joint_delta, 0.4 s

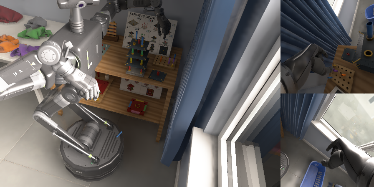R joints 77 120 -22 141 121 -81 29, 207 -335 1161, 1 0 -100, 100 8 1, 23, tips 15 20 125, 15 73 125, 7 44 74, -10 40 66, -22 39 59. L joints 86 96 -71 98 116 -70 -46, 384 483 1039, 9 4 -100, -71 71 -4, 23, tips 15 -21 125, 15 -73 125, 6 -44 73, -10 -40 66, -22 -39 59. Torso joints 280. Base. Camera 500 -852 1757, -12 70 -70, 97 24 8

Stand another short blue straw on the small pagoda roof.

R500500500500500500500500t500500500i500500500m500500500r500500500l500500500 L442416460328470593513499t500500500i500500500m500501501r500500500l501500500 B500500500
